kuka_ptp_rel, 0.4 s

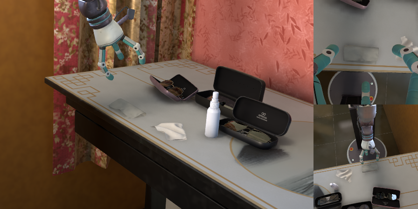R joints 7 76 135 -62 108, 378 -37 136, 50 -6 -86, -38 -91 -16, 89, tips 0 -52 123, 44 26 124, -44 25 123. Torso joints 801. Camera -302 -1042 460, 59 74 -34, 80 -60 6

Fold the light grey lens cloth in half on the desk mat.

END
